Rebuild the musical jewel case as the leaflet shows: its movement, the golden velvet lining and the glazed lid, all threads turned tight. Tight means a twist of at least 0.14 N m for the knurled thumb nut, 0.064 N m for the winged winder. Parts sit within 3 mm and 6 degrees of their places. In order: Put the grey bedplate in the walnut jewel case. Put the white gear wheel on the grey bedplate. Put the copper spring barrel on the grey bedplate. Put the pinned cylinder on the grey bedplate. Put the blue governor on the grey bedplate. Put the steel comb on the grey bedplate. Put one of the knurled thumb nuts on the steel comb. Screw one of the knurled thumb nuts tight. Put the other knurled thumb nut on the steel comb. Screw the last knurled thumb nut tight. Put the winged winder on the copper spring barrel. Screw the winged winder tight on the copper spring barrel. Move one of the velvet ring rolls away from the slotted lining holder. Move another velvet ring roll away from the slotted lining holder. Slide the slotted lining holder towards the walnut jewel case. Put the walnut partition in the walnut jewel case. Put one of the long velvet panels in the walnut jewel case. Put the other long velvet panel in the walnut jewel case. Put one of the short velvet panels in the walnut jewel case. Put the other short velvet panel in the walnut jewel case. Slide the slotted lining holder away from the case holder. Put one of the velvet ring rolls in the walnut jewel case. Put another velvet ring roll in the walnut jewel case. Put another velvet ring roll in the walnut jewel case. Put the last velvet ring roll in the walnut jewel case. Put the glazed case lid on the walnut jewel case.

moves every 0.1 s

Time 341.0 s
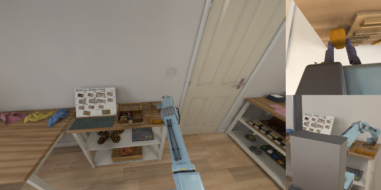C531 R554673463488589544405503470027e544603365

R446484476493469496500
R441486473493465497500
R439487472494463498500
R439487472495463500500
R440487472497464502500
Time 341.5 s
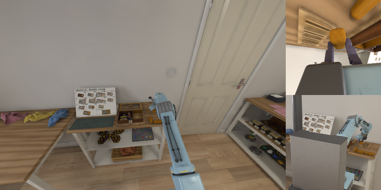C531 R526666451472593524437501423027e534591361

R438487472498463504500
R438487472500463506500
R441488473501465507500
R448494476502469508500
R459502481502476507500
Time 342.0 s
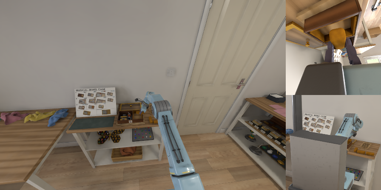C531 R495660436454589501496499400027e528587359

R475510488501485505500
R487514494501493502500
R496511499500498501500
hold
hold
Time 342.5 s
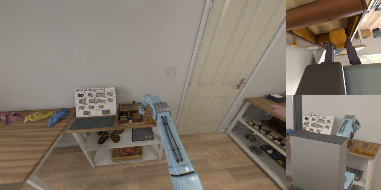C531 R488664433450587495510500401027e527591360

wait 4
R500501500
R500501501
R500502501500500501500
R501504501
R501505500
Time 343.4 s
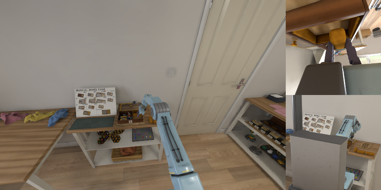C531 R488665433450586495510500401027e527592360

R500505500
R500505500
R500505500
R500505500
R500506500
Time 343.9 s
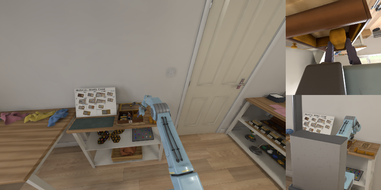C531 R488668433450586495510500401027e527593361

R500506500
R500505500
R500505500
R500505500
R500505500
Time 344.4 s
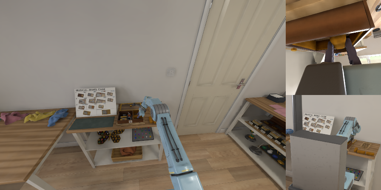C531 R488671433450586495510500401027e527595361

R500505500
R500505500
R500505500
R500506500
R500506500
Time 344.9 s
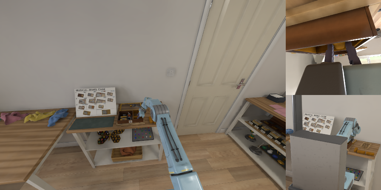C531 R488673433450586495510500401027e527597362

R500504500
hold
hold
R500501501501500500510
R500501502501500500505
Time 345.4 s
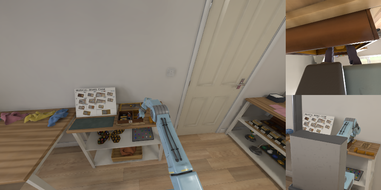C531 R488675433450586495510501401031e527597362

hold
hold
hold
hold
hold
R500487500500499500500
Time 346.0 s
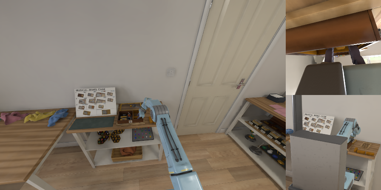C531 R488675433450586495510500401032e527597362

R501475500501498499500
R504470499504494498500
R508477498506488496500
R513487497510481493500
R517496497513475490504
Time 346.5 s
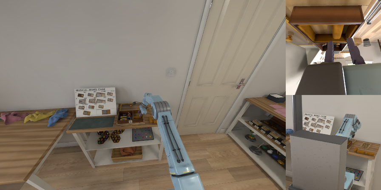C531 R492663433458591496533511406032e527589359

R519501496514471489500
R520503496513468488500
R521505495512466487500
R521505495510466487500
R521505494508466487500
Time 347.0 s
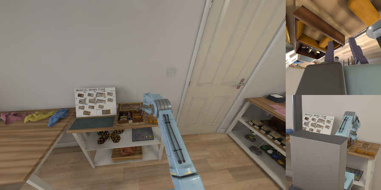C531 R503665430481598498583515447036e527583357

R521505495507465487500
R522505495505465487500
R521505495503466487500
R519508495502470488500
R515510495501476490500
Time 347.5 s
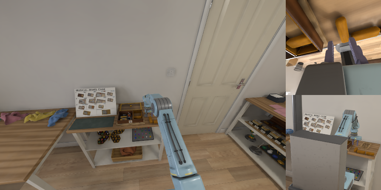C531 R514669428504600501600496506036e527580356

R510513497500484494500
R505515499500492497500
R503511500500497498500
hold
hold
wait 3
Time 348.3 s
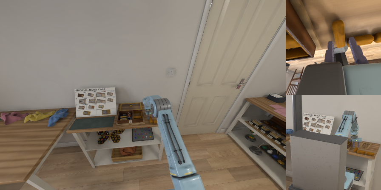C531 R517673427509600501598491517036e526582356

hold
R500506499
R500512498
R500515498
R501512499
R502507500
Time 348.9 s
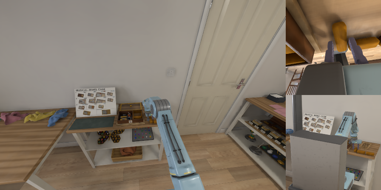C531 R517679426509600501598491517036e526584357

R503502501
hold
hold
R500500500500500500483
hold
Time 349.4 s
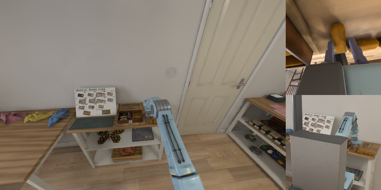C531 R518679427509600501598491517036e527585358

hold
hold
hold
hold
hold
R500500500500500500490
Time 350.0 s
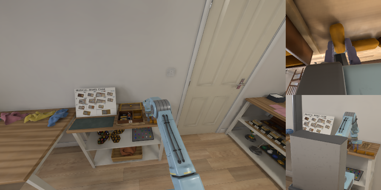C531 R518679427509600501598491517027e527585358

hold
hold
hold
hold
R500488500
R500476500
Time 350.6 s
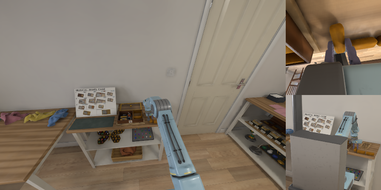C531 R518676427509600501598491517027e527584357

R498466500500497501500
R495465501500493501500
R490472502499486500500
R485483503499480500500
R480492504499473501500
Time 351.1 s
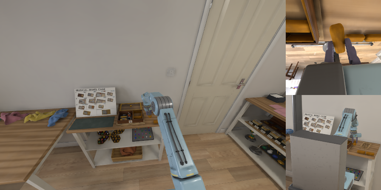C531 R512662428507600502591492541027e527577354

R477495505500468502500
R476498506500466501500
R476499506500465501500
R476500506501465501500
R477499506501465500500
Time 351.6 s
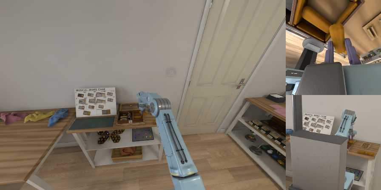C531 R499661431503600506548494587027e525581356

R476499506501465500500
R476499507502466500500
R480500506502471500500
R483503505501476500500
R489506504501483500500
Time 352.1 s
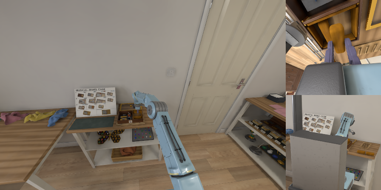C531 R489661434499600508496492600027e522587358

R494508502501490500500
R497505501
R499502500500499500500
hold
hold
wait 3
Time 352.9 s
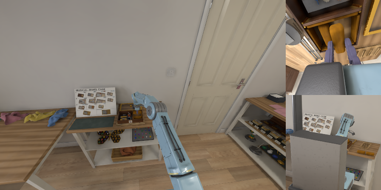C531 R487663434498600509490491599027e521589358

R501501500499500500500
R502501501498499500500
R502502501497499500500
R501503501
R500505501
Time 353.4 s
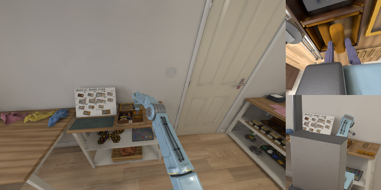C531 R488664434498600505489494599027e521592359

R500505500
R500505500
R500505500
R500505500
R500505500
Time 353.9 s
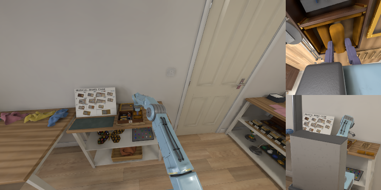C531 R488667434498600505489494599027e521594360

R500505500
R500505500
R500505500
R500505500
R500505500
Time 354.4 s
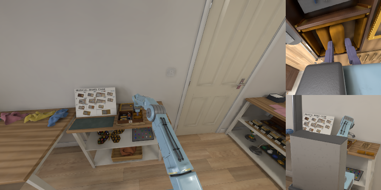C531 R488670434498600506489494599027e521595360

R500505500
R500504500
hold
hold
R500500496
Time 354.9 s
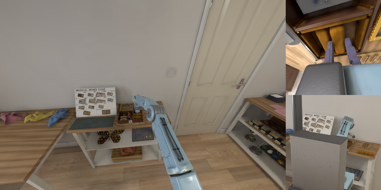C531 R488671434498600506489494599027e521596360

R500500492
R501500489
R501500490
R501500490
R501500491
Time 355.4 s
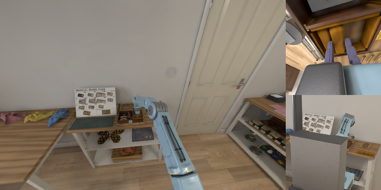C531 R489671429498600506489494599027e523589359

hold
R500500500
R499501508
R498500516
R498501520
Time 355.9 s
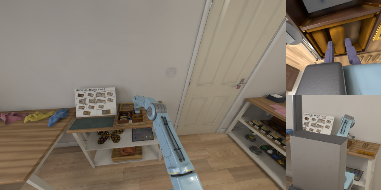C531 R488671431498600505489495599027e522592359

R498502520
R499506513
R499510507
R500507503
R500503501
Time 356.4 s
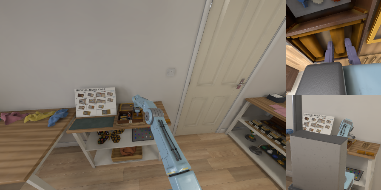C531 R488674438498600506489494599027e519603362

hold
hold
R500502499500500500510
R500502498500500500506
hold
hold
